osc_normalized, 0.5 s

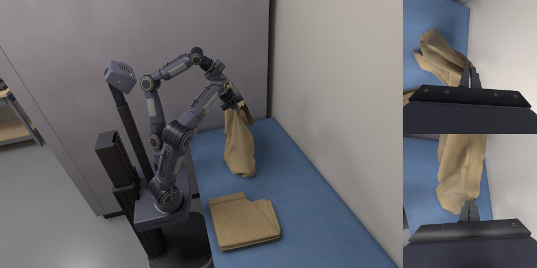R 507 47 424, 42 35 -84, 90 -9 42, 2. L 503 208 514, 65 0 -76, 76 -1 65, 3. Base. Camera 234 -966 1049, 5 81 -58, 98 -17 -14

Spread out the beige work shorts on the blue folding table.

[-0.033, 0.151, -0.098, 0.169, 0.116, 0.058, 0.98, -0.054, 0.020, 0.182, 0.002, -0.098, -0.001, 0.91, 0.000, 0.000, 0.000]
